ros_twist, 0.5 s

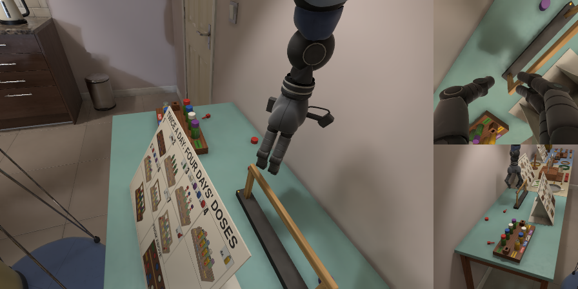R 717 -468 189, 0 1 -100, -95 -32 0, 44, tips 0 -34 177, 15 32 178, -15 32 178. Camera 337 -680 543, 51 59 -62, 79 -62 6

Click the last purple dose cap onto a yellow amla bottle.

twist: {linear: {x: -0.023, y: -0.218, z: -0.078}, angular: {x: 0.02, y: 0.00, z: 0.64}}
gripper: {position: 0.044}
thumb: {thumb_x: 0.000, thumb_y: 0.000, thumb_z: 0.000}
index: {index_x: 0.000, index_y: 0.000, index_z: 0.000}
middle: {middle_x: 0.000, middle_y: 0.000, middle_z: 0.000}
